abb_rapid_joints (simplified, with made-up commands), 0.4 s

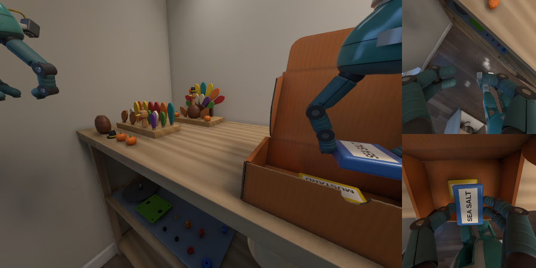R joints 124 74 -108 130 -76 71 19, 356 -204 1012, 6 -7 -100, -58 -82 3, 47, tips 0 -32 145, 12 32 146, -12 32 146. L joints 122 87 -106 111 -75 74 -47, 454 319 1067, 18 0 -98, 0 -100 0, 42, tips 0 30 129, 12 -29 130, -12 -29 130. Torso joints 479. Base. Head 0 17. Camera 202 0 1078, 96 0 -30, 0 -100 0
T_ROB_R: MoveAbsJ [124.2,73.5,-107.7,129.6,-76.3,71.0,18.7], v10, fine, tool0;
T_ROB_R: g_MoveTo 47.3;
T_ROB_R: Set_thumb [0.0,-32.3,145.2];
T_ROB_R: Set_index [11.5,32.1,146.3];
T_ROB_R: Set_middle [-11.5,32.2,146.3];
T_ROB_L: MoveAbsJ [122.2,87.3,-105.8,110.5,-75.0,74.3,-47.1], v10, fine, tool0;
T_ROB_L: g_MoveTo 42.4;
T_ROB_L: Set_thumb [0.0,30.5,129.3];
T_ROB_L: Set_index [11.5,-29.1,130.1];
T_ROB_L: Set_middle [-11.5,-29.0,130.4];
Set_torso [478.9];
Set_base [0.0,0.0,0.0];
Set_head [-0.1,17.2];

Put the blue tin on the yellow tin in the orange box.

T_ROB_R: MoveAbsJ [123.5,72.4,-107.4,129.1,-77.8,69.5,19.8], v30, fine, tool0;
T_ROB_R: g_MoveTo 32.3;
T_ROB_R: Set_thumb [0.0,-21.3,142.8];
T_ROB_R: Set_index [11.5,23.7,144.8];
T_ROB_R: Set_middle [-11.5,23.6,144.6];
T_ROB_L: MoveAbsJ [122.1,87.3,-105.9,110.5,-75.0,74.2,-47.1], v10, fine, tool0;
T_ROB_L: g_MoveTo 42.6;
T_ROB_L: Set_thumb [0.0,30.1,129.5];
T_ROB_L: Set_index [11.5,-29.6,130.0];
T_ROB_L: Set_middle [-11.5,-29.9,130.3];
Set_base [-0.1,0.2,0.0];
Set_head [0.1,17.3];
